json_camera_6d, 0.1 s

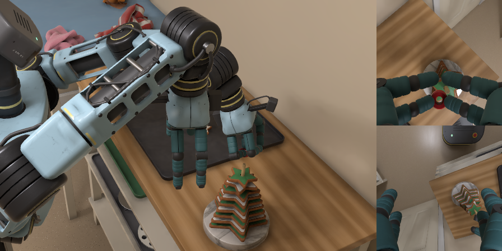R -5 47 829, -4 79 61, -12 -61 78, 112, tips 19 -66 131, 19 66 131, -19 66 131, -19 -66 131. L 145 61 1062, 41 79 46, -28 58 -76, 2, tips 19 10 106, 19 -8 106, -19 -14 109, -19 14 109. Base. Camera 912, 4 -79 -61
{"right": {"position": [-0.005, 0.047, 0.829], "rotation": [-0.992, 0.040, -0.117, -0.117, -0.610, 0.783], "gripper": 0.112, "thumb": [0.019, -0.066, 0.131], "index": [0.019, 0.066, 0.131], "middle": [-0.019, 0.066, 0.131], "ring": [-0.019, -0.066, 0.131]}, "left": {"position": [0.145, 0.061, 1.062], "rotation": [0.870, -0.186, -0.456, -0.275, 0.585, -0.763], "gripper": 0.002, "thumb": [0.019, 0.010, 0.106], "index": [0.019, -0.008, 0.106], "middle": [-0.019, -0.014, 0.109], "ring": [-0.019, 0.014, 0.109]}, "base": [0.000, 0.000, 0.000]}

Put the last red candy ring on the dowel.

{"right": {"position": [-0.005, 0.047, 0.829], "rotation": [-0.992, 0.040, -0.118, -0.117, -0.610, 0.783], "gripper": 0.112, "thumb": [0.019, -0.066, 0.131], "index": [0.019, 0.066, 0.131], "middle": [-0.019, 0.066, 0.131], "ring": [-0.019, -0.066, 0.131]}, "left": {"position": [0.147, 0.074, 1.050], "rotation": [0.863, -0.185, -0.470, -0.291, 0.578, -0.762], "gripper": 0.002, "thumb": [0.019, 0.010, 0.106], "index": [0.019, -0.008, 0.105], "middle": [-0.019, -0.008, 0.105], "ring": [-0.019, 0.008, 0.105]}, "base": [0.000, 0.000, 0.000]}
